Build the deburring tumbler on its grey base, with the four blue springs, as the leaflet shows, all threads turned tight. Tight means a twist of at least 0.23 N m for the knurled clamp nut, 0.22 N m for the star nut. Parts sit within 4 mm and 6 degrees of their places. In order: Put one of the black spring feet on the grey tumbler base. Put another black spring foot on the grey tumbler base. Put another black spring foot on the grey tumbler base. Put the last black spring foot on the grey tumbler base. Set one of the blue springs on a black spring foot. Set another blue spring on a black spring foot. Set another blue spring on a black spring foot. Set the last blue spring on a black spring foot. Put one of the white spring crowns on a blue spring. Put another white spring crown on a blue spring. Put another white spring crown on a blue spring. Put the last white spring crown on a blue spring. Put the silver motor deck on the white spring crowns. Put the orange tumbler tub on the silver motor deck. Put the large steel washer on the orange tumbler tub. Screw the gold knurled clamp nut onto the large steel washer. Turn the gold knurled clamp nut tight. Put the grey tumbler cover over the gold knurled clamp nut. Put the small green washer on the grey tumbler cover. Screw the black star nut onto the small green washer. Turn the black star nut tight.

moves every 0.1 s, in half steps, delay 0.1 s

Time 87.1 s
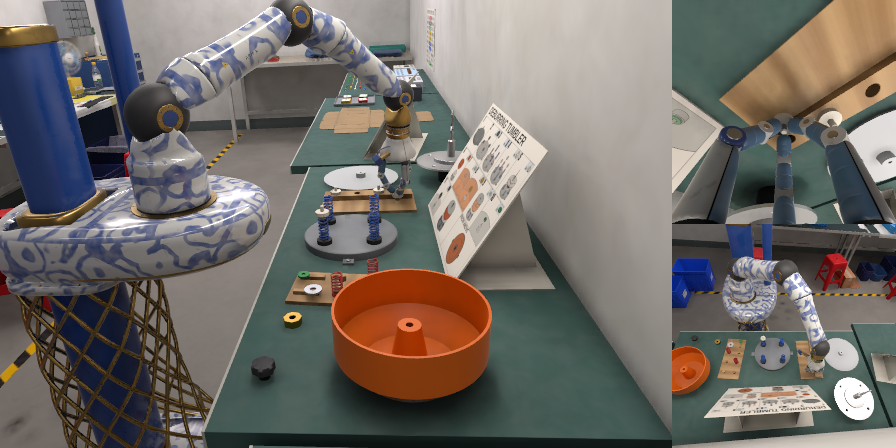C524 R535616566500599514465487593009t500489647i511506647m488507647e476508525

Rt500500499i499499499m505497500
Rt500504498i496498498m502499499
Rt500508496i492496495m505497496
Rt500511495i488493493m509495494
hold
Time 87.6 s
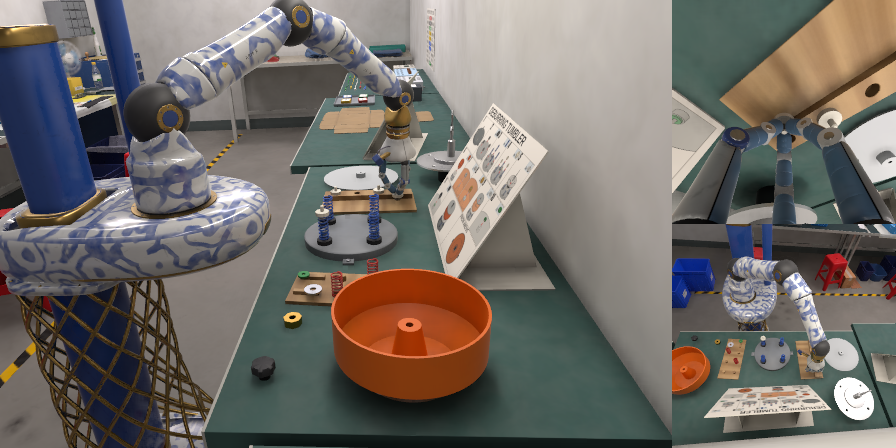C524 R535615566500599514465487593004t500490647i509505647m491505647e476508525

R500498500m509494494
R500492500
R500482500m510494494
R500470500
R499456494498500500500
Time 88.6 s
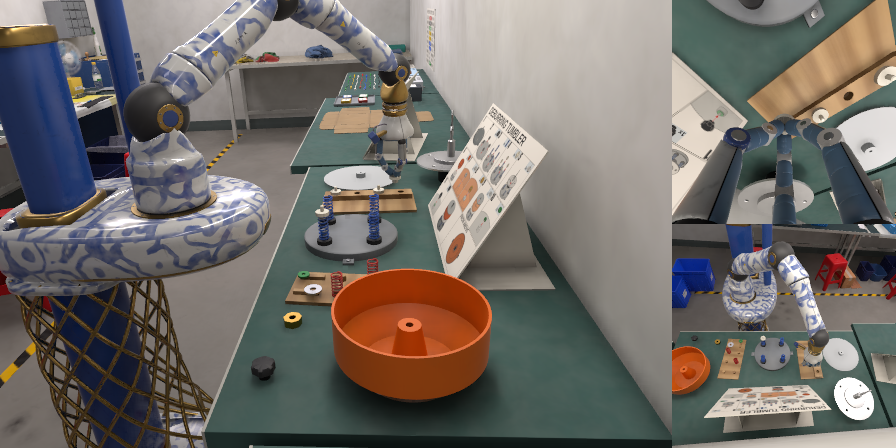C524 R532599556500600509465492593003t500491647i508505647m492505646e470493520

R470470404490500502500e471450467
R470476404490500502500
R472480404492500502500
R472482402
R469486400
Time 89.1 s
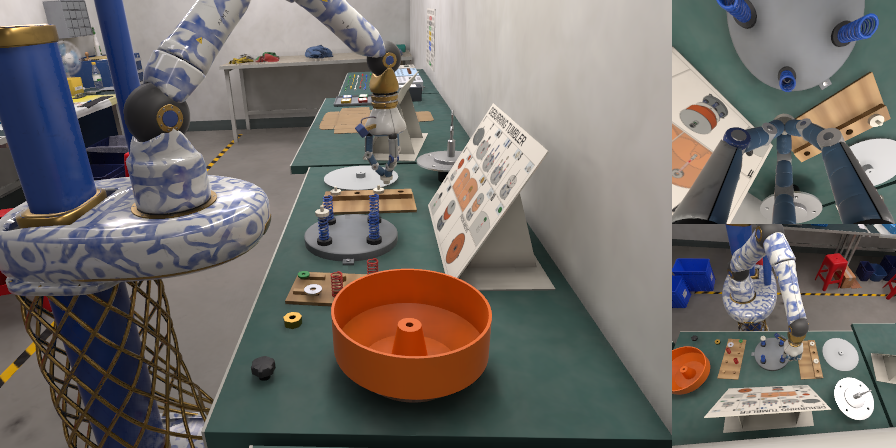C524 R524591530500600502465499594003t500491647i508505647m492505646e462479510

R467490401
R471492406i489491492e480474461
R475498419
R481502437
R487506458
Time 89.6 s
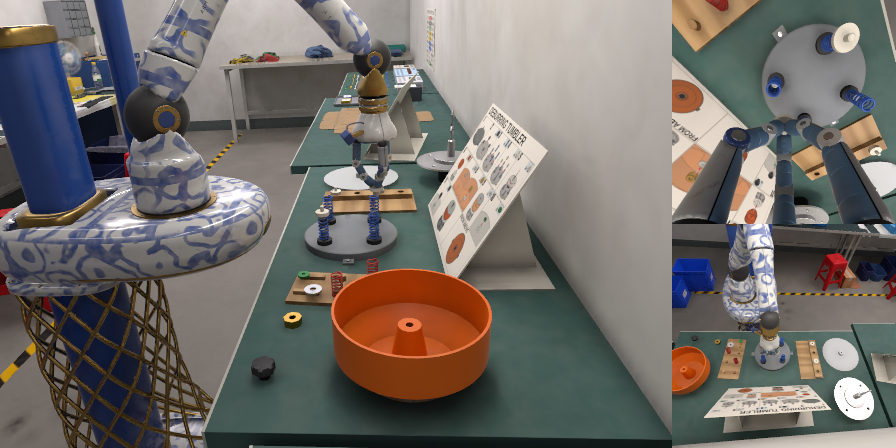C524 R516589505500600501465499594003t500491647i508505647m492505646e457471498

R492508473
R496506489
hold
R500500500
hold
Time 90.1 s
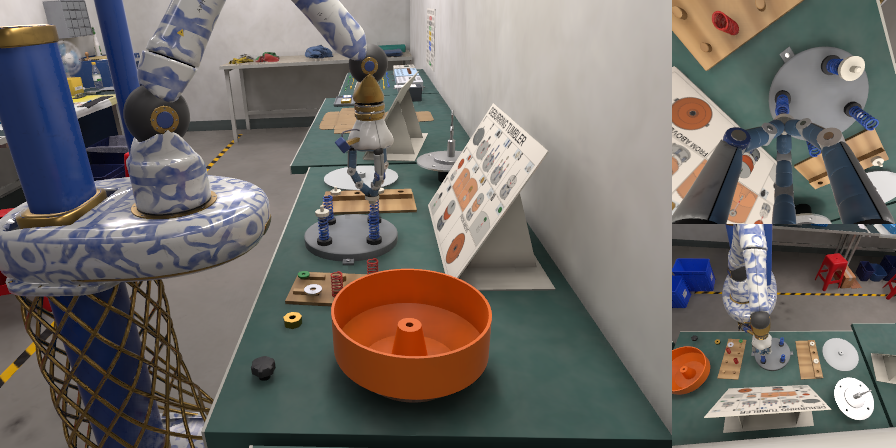C524 R514590498500600501465499594003t500491647i508505647m492505646e457470495

hold
R502508500
R502518498
R504522497
R502522498
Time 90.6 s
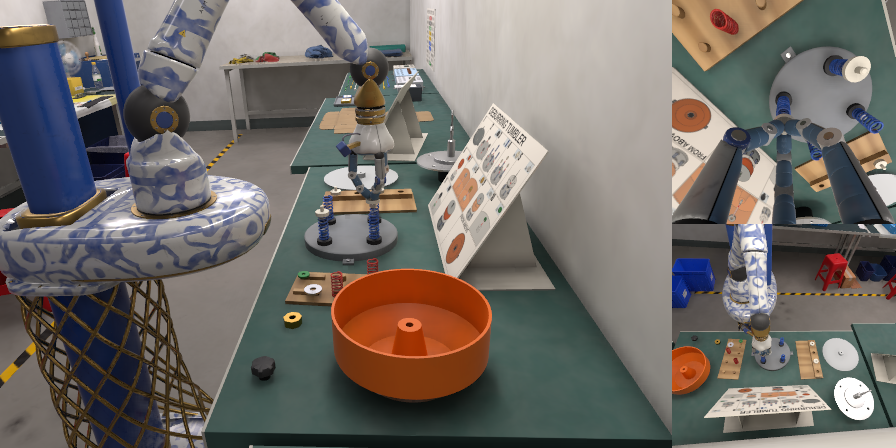C524 R515593498500600501465499594003t500491647i508505647m492505646e458471495

R502516498
R500510498
R500508500
R500508500
R500510500
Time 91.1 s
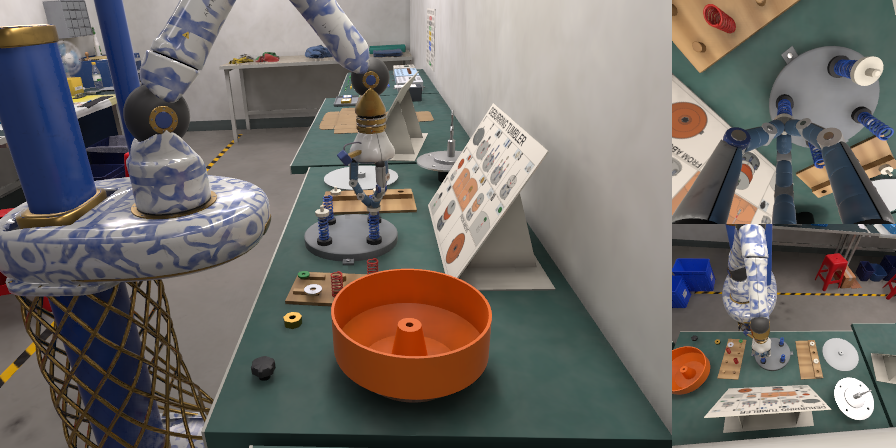C524 R515597498500600501465499594003t500491647i508505647m492505646e461473496

R500512500
R500510500
R500506500
hold
hold
R500502500500498500500t500505498i495495497m506497497
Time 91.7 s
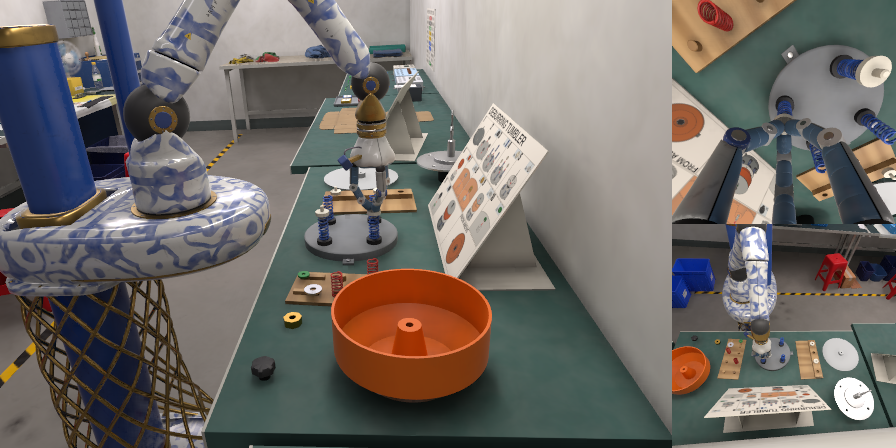C524 R515599498500600501465499594003t500491647i508505647m492505646e462474496

R500500500500496500500t500501500i499500500m501500500
R500498498500496500500t500499500i501500500m499500500
R500494498t500498500i501501500m499501500
R500478500t500498499i502501499m498501499
R499460504t500497499i502501499m498501499
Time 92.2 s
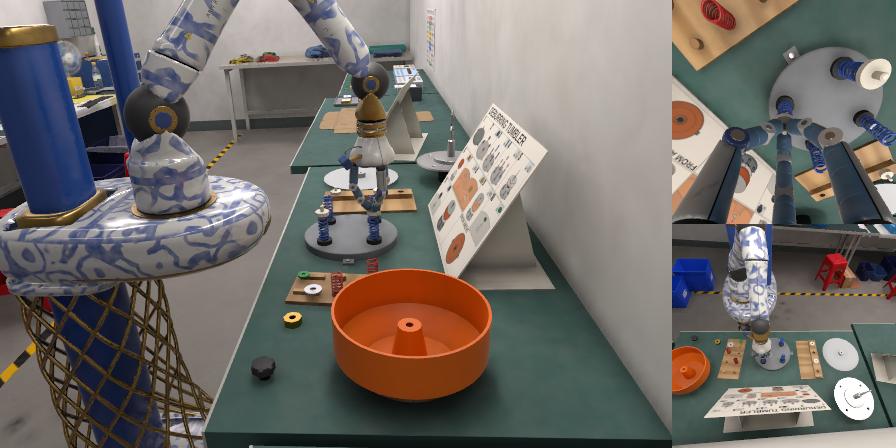C524 R515598498500600501463499593006t500489647i510506647m490506647e462473496

R493452524t500492500i507504500m493504500
R486454550t500492500
R479472576
R474492593e477500539
R473506599500502500500e483508546
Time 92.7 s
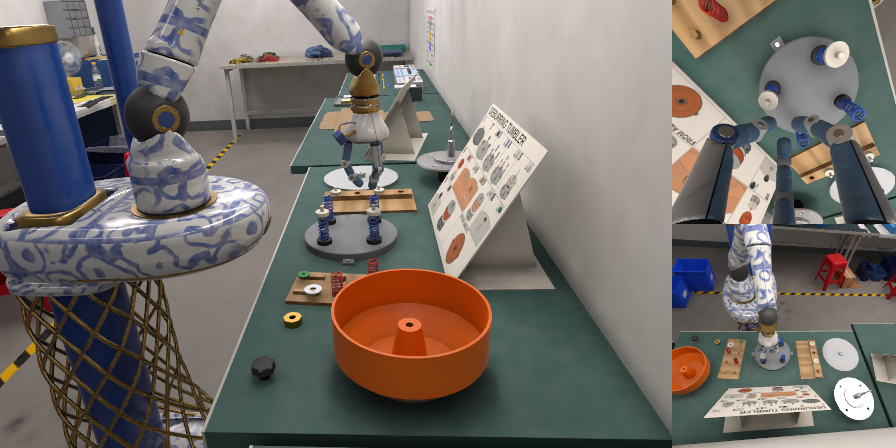C524 R512588508500600500463500593022t500481647i516510647m484510646e454469497

R473512599e489512545
R473516599e493516546
R473522597e496520548
R473526597e496526550
R473526597502502500500e494528552
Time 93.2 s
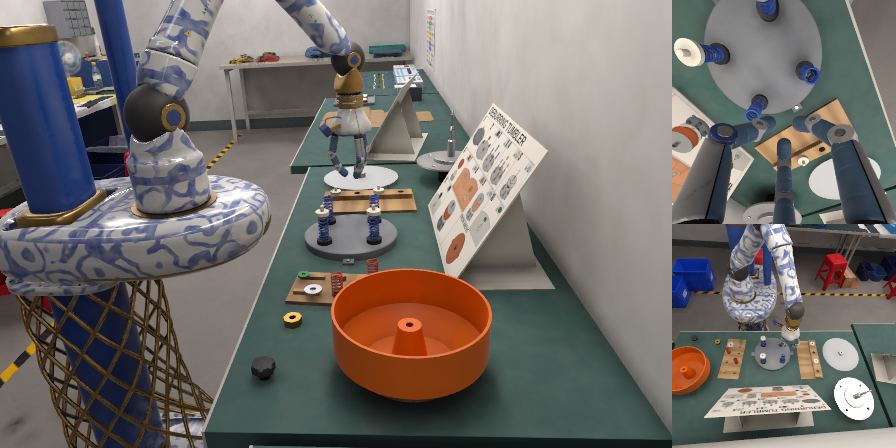C524 R505592535500600500464500593024t500480647i517510647m483510647e451473511

R473528597
R475530595
R475532595
R474534591
R479532576
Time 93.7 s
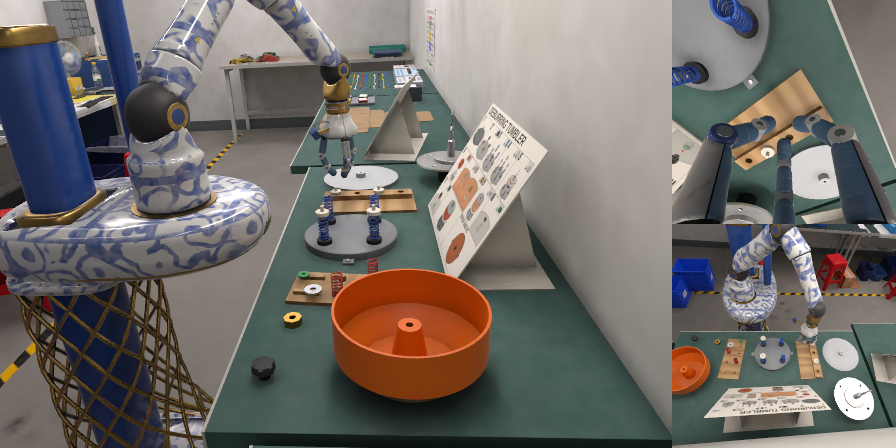C524 R498600562500600500465500594024t500480647i517510647m483510647e449482525

R485528558502502500500
R490524539
R492518522
R496508509
R500502502
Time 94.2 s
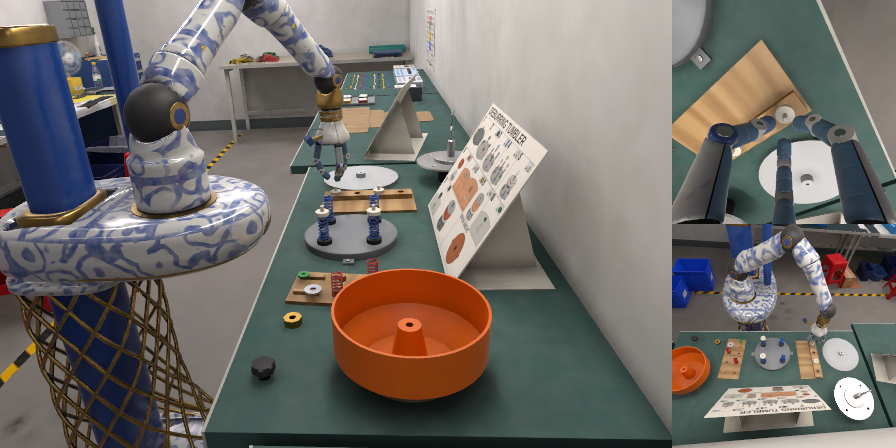C524 R493607576500600500466500594024t500480647i517510647m483510647e449490534

hold
hold
R500514500
R500530500
R502532500e503522516
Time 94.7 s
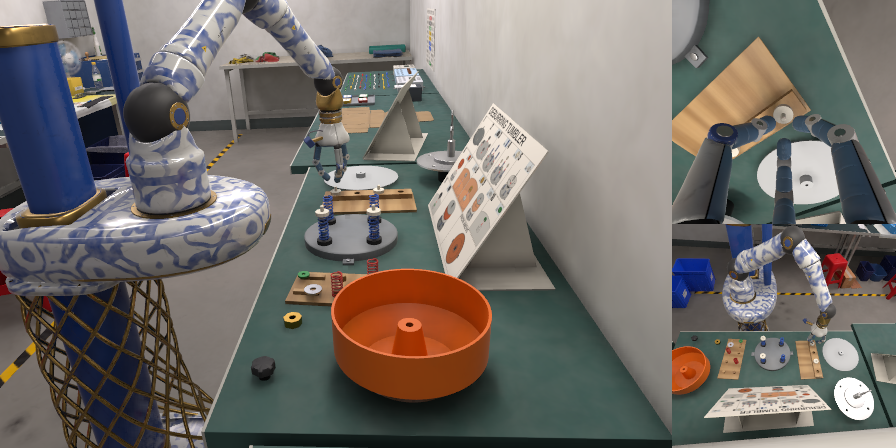C524 R493609577500600501466499594024t500480647i517510647m483510647e449491535

R502524500
R500516500
R500510500
hold
hold
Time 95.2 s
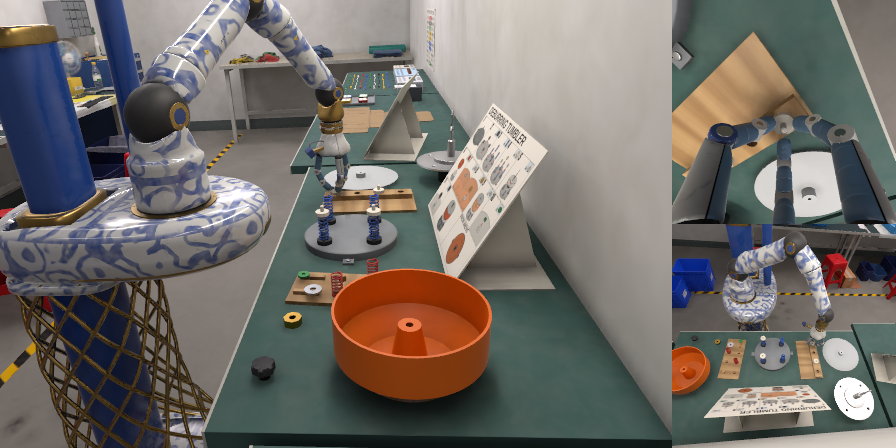C524 R494615577500600501466499594024t500480647i517510647m483510647e450495537

hold
Rt500505500i495496499m504497500
hold
Rt500505500i495497500m504497500
Rt500505500i496498500m505497500
Rt500505500i496498500m505498500
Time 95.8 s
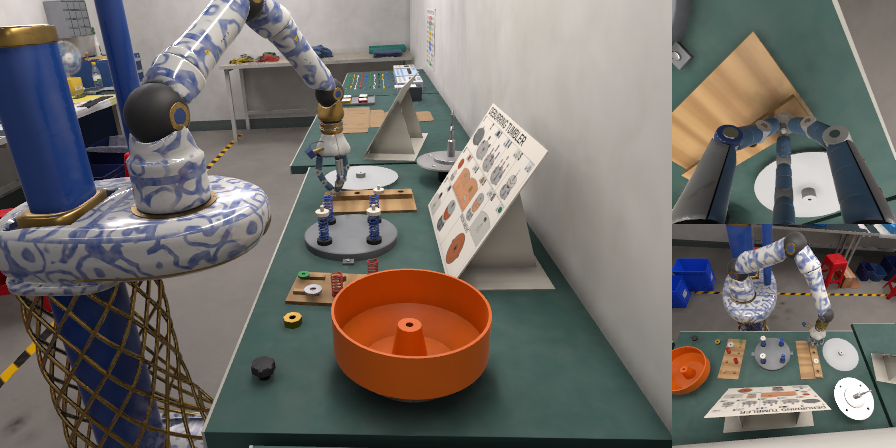C524 R494615577500600501466499594013t500486647i512507647m487507647e450495537

Rt500505500i495497500m505498500
Rt500505500i495497500m505497500
Rt500500499i500500499m505497500
Rt500503498i496498498m503498498
Rt500507496i492495495m507496495
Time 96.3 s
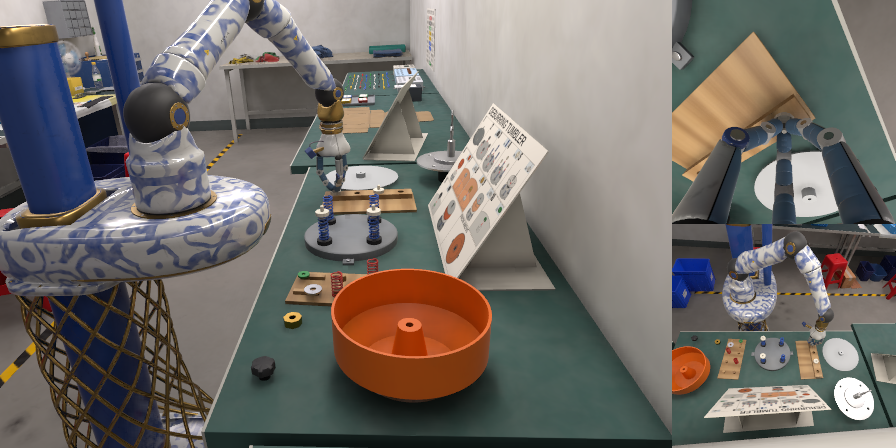C524 R494615577500600501466499594005t500489647i510506647m492505648e450495537

Ri490494495m507496495
Rt500507497
R500496500
R500488500m507496495
R500478498
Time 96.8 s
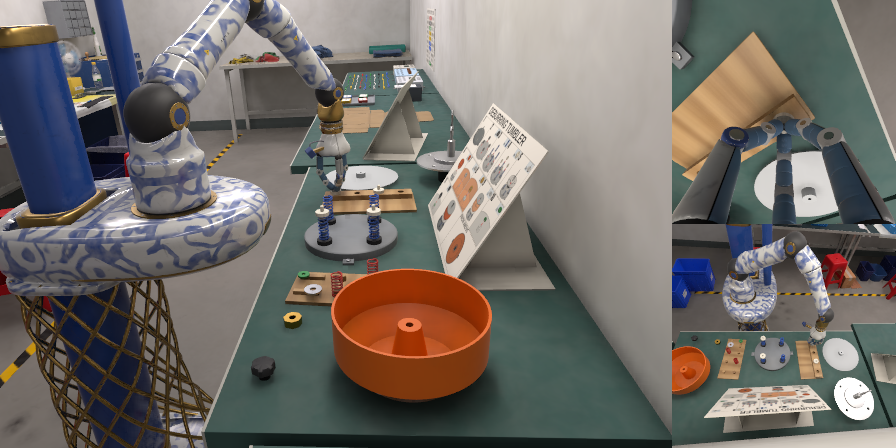C524 R494615577500600501466499594003t500490647i509505647m492505647e450495537

R500466498
R505454485
R518446460
R528448437
R534456426
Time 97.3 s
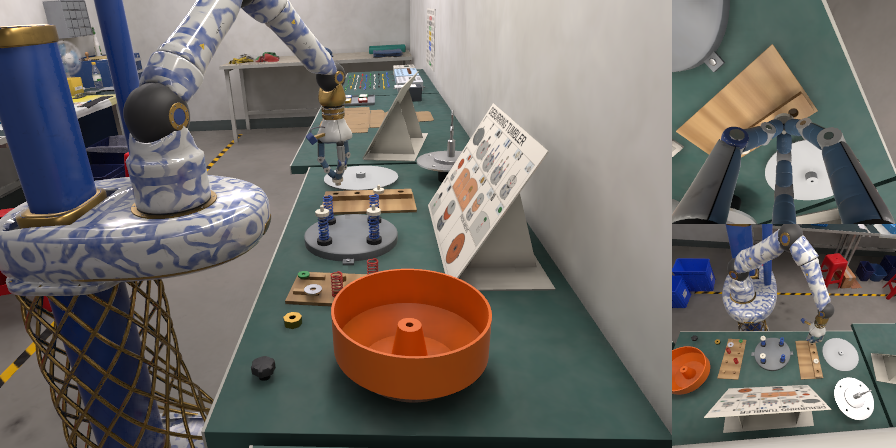C524 R496603571500600501466499594003t500490647i509505647m492505646e449488532

R537462419498500500500t500508496i490494494m508495495
R538466417t500507497i491495495m507495496
R538470415e510474459
R536474417e508478462
R536476417e512482461
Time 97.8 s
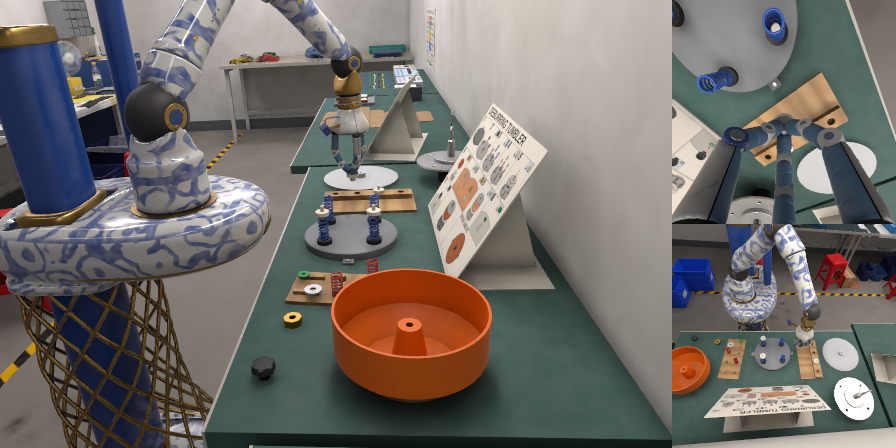C524 R506594548500600501466499594003t500490647i508505647m492505646e452478519

R538478415e514484460
R535484421e514488467
R528490437
R521496455
R514504471
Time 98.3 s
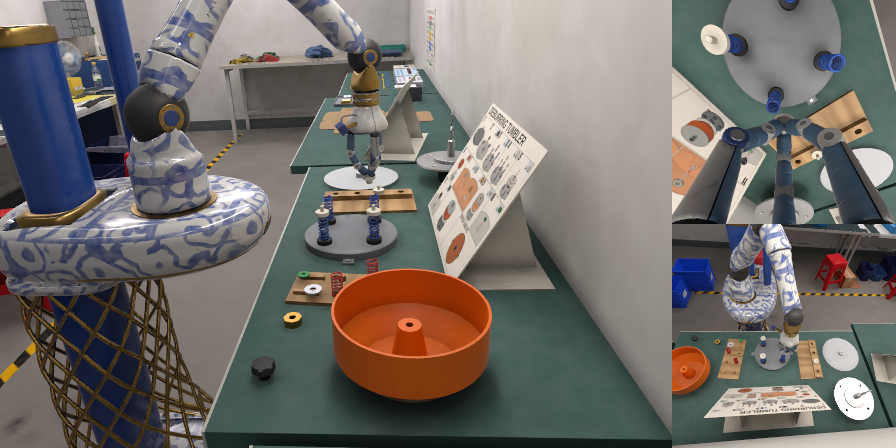C524 R515589528500600501466500594003t500490647i508505647m492505646e455474508

R507506484
hold
R500500498
hold
hold
R500508500
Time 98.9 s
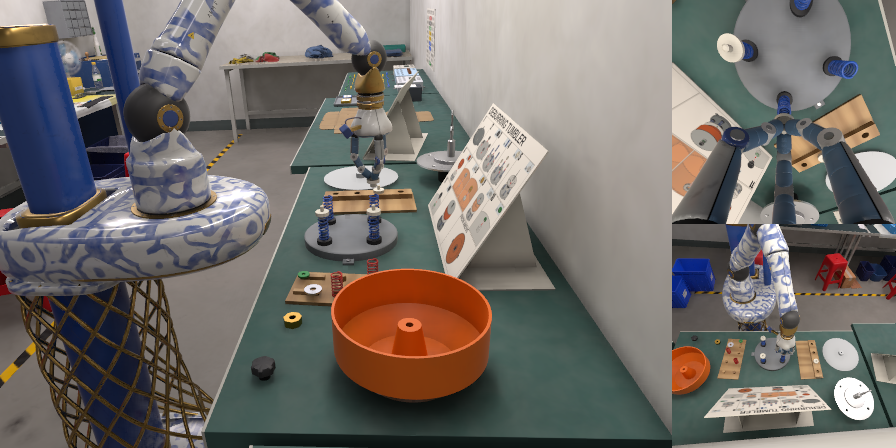C524 R517590525500600500466500594003t500490647i508505647m492505646e457474507

R500518502
R500522502
R500520500
R500516500
R502512500
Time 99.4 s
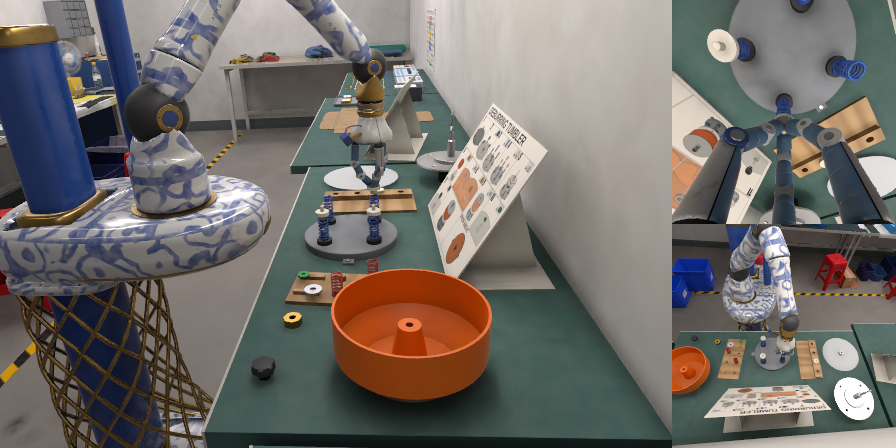C524 R517595525500600500466500594003t500490647i508505647m492505646e459476508

R502508500
R500508500
R500510500i492494495m507496497
R500512498
R500510498
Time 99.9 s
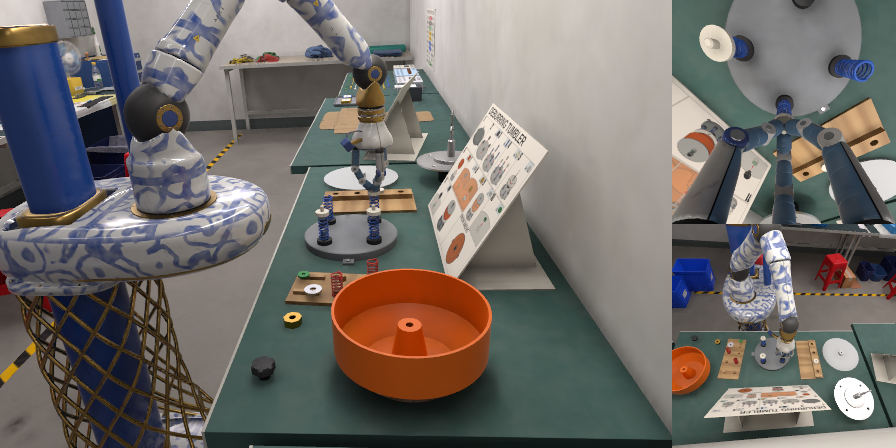C524 R517598525500600500466500594003t500490647i508505647m492505647e461478509

R500506500
hold
Rt500508496i491493494m508495495
Ri490493493m509494494
Rt500509495i489492493m510494494
Rt500507497i491494495m508495496
R498502500500496500500t500502499i497498499m503499499
R498500500500494500500t500499500i501500500m499500500
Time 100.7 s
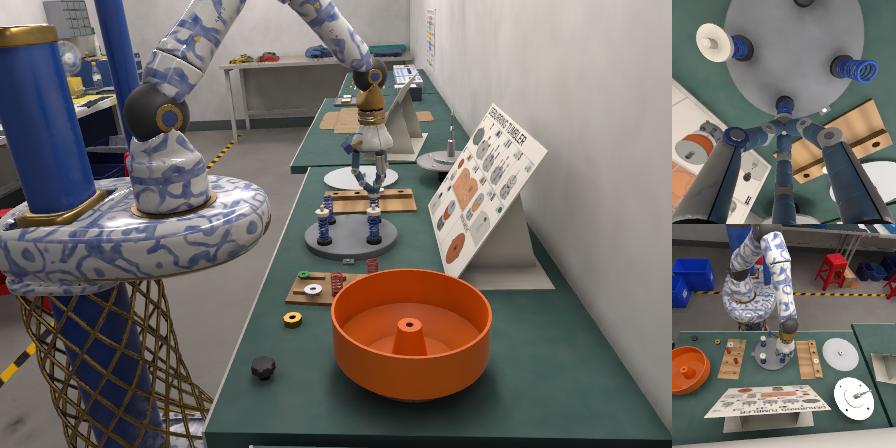C524 R517599525500600500466500594003t500491647i508505646m492505646e461478509

R500498500t500499500i501501500m499501500
R500494500t500498500i502501500m498501500
R500482500t500498500i502501500m498501500
R500468500500502500500t500495500i505502500m495503500
R500462500500504500500t500492500i507504500m493504500
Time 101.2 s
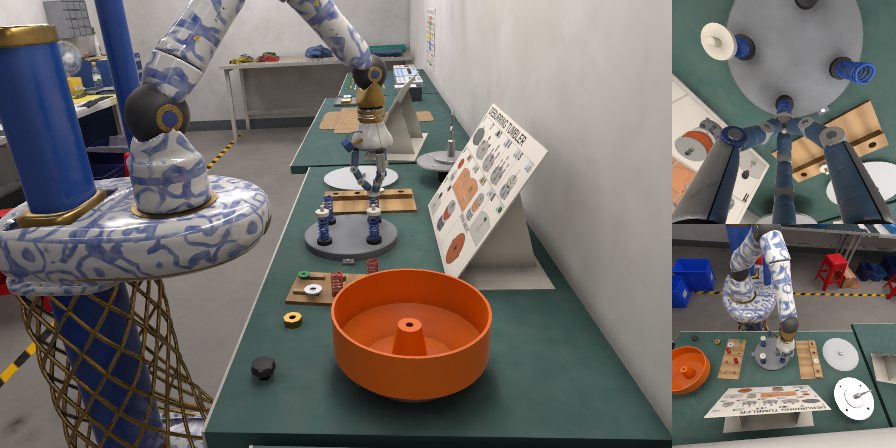C524 R517597525500600500463500593008t500488647i511506647m490506647e460477508

R500466500500504502500
R500480500
Ri501501500
hold
hold
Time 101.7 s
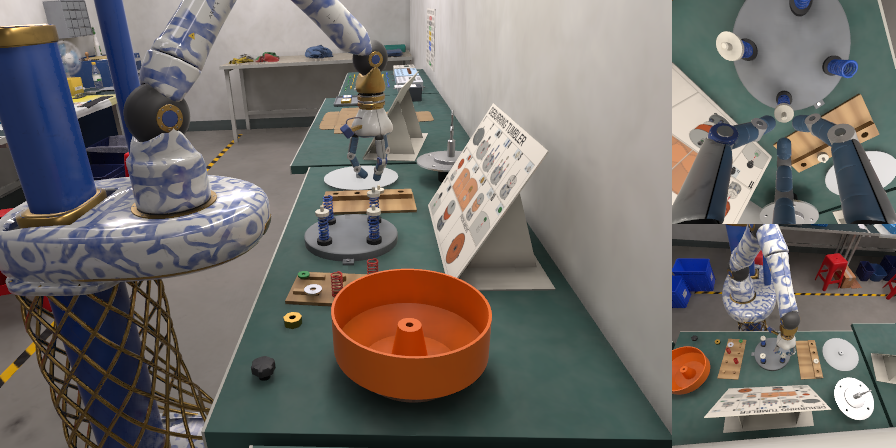C524 R517590525500600500465499594024t500480647i517510647m483510647e458475507

B500501500
B500505500
B501511500
B501517500
B502523500
B502528500
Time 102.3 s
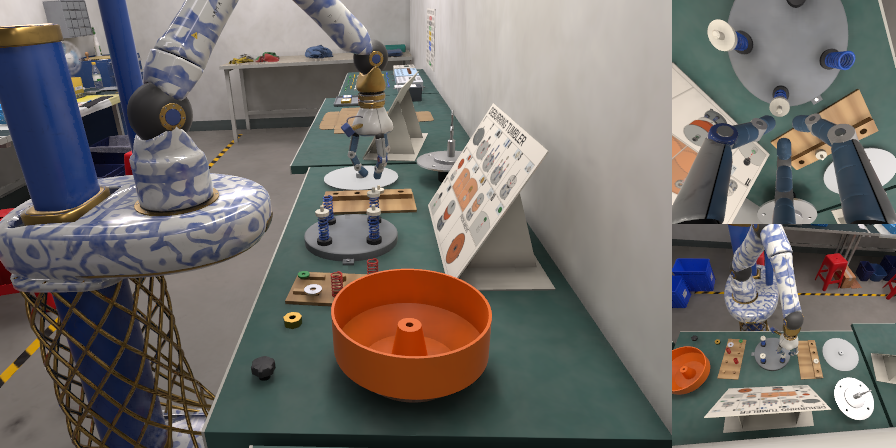C524 R518590530500600500465499594024t500480647i517510647m483510647e458475511

B503533500
B503537500
B503541499
B503544499
B503547500
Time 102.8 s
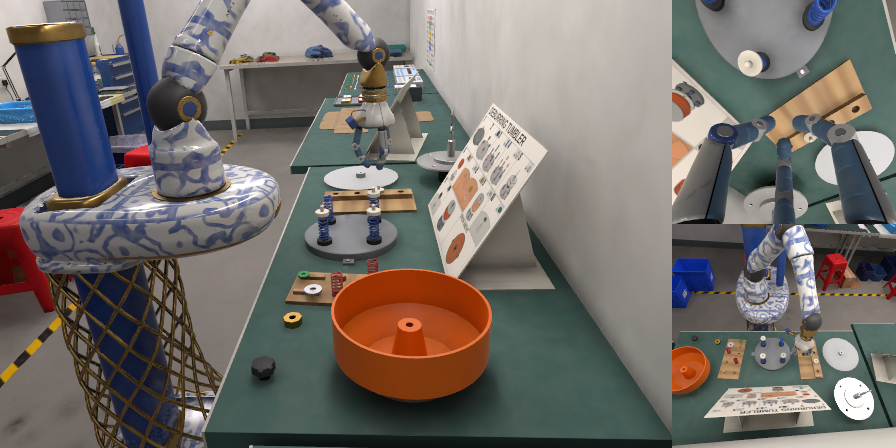C524 R520590548500600500465499594024t500480647i517510647m483510647e461475529

B504549500
B504551500
B504552500
B504552500
B504551500
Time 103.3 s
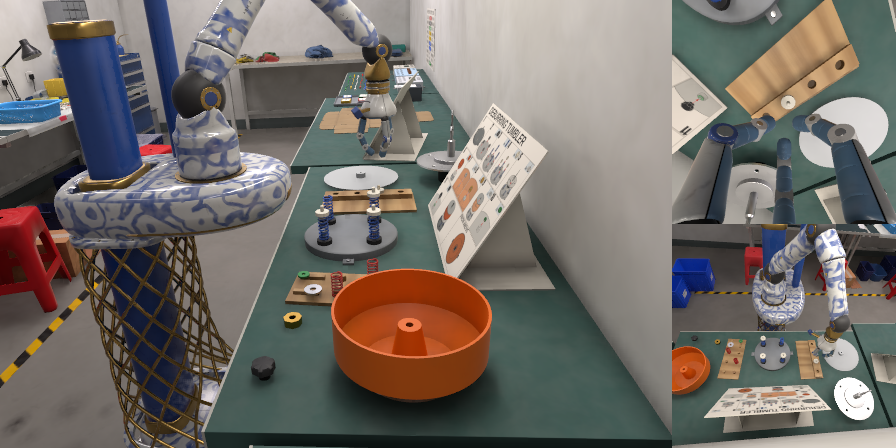C524 R524590575500600500465499594024t500480647i517510647m483510647e465475556

B504551499
B503549499
B503547500
B503543500
B503540500
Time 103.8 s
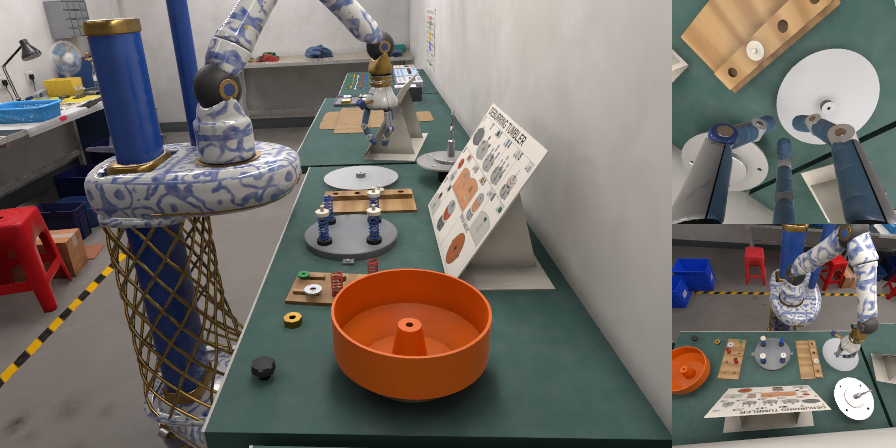C524 R528590602500600500466500594024t500480647i517510647m483510647e469475583

B503535500
B503531500
B502526500
B501521500
B501515500
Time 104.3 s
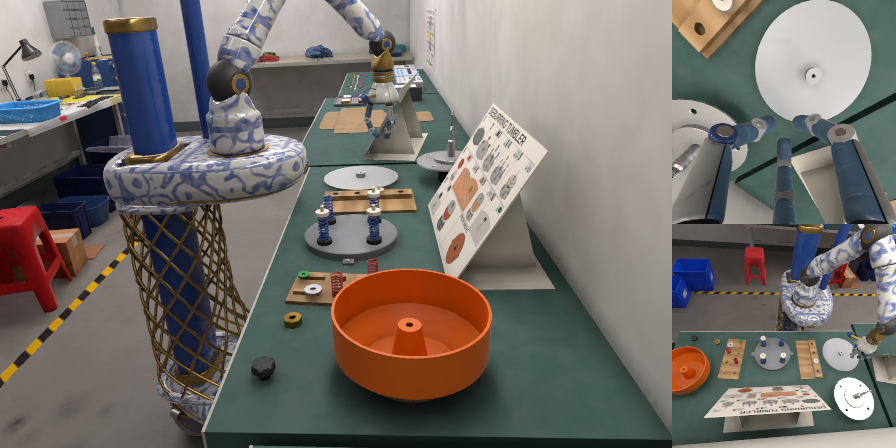C524 R531590620499600500466500594024t500480647i517510647m483510647e472475602

B501510500
hold
hold
hold
hold
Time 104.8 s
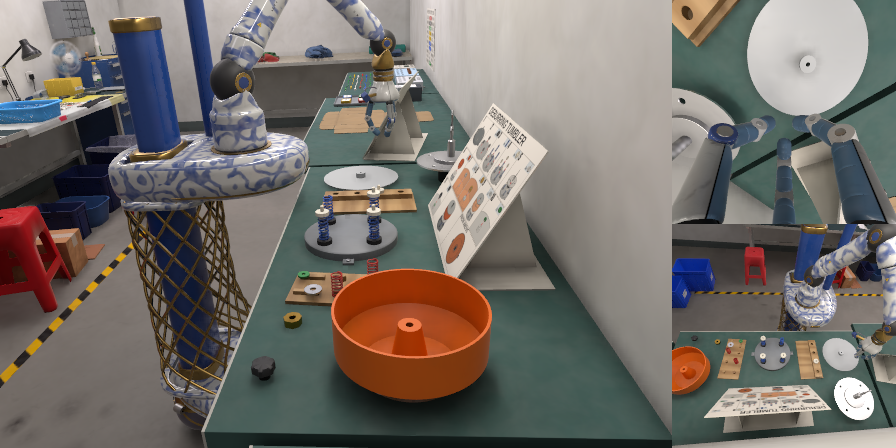C524 R532590625500600500466500594024t500480647i517510647m483510647e472475606

hold
hold
hold
R496504482
R492510463
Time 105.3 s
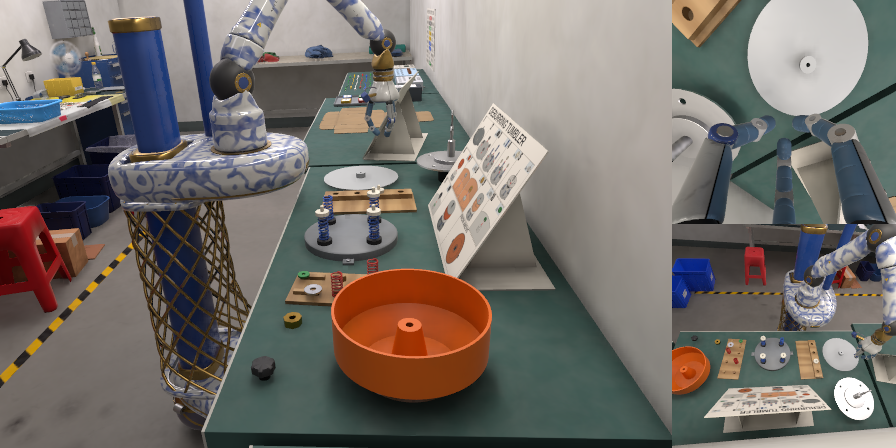C524 R532591624500600500466500594024t500480647i517510647m483510647e472475606

R488514443
R488516429
R486520419
R482524412
R481526408
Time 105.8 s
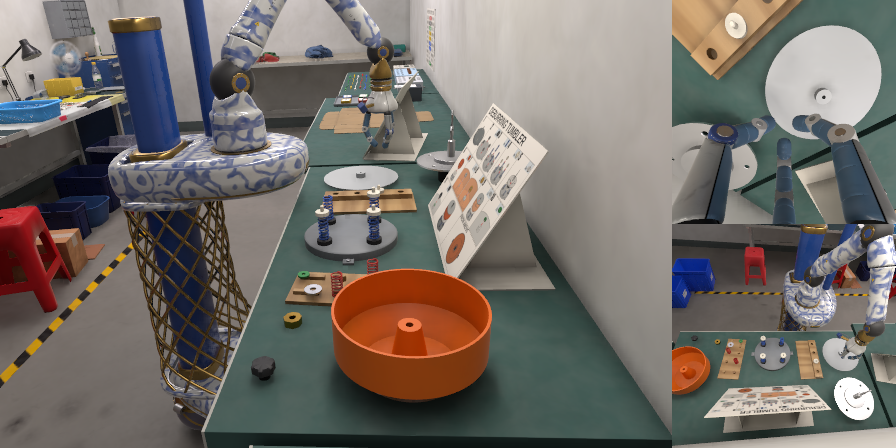C524 R528595606500600501466499594024t500480647i517510647m483510647e474472599

R483526408e514498467
R484528409e518502468
R484528413
R487528425
R488524443
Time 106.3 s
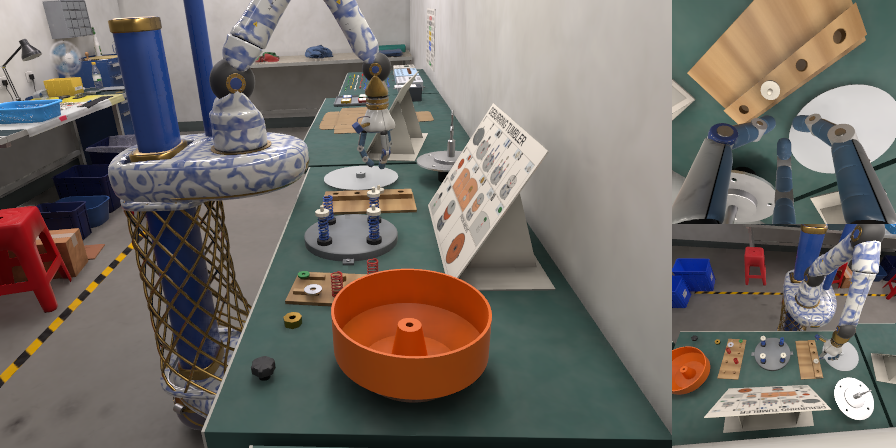C524 R524603582500600501466499594024t500480647i517510647m483510647e478472588

R491520465
R496516478
R498510490
hold
hold
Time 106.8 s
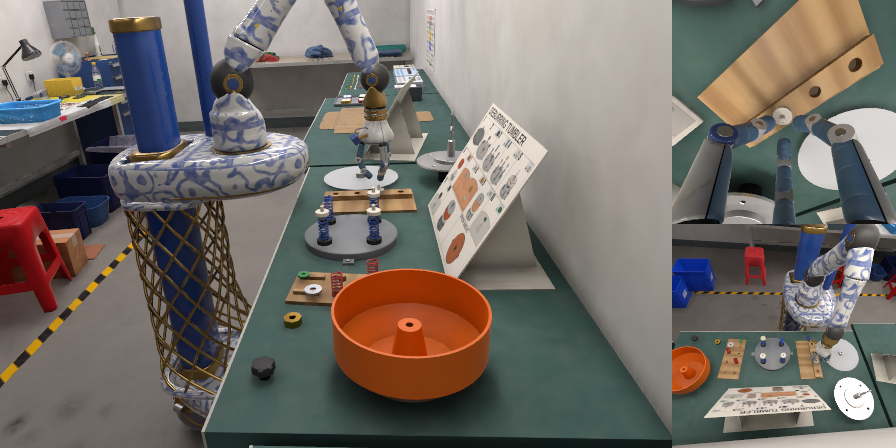C524 R522608574500600501466499594024t500480647i517510647m483510647e482474583

hold
R504516501
R507530503
R506532501
R502524500
R500516500
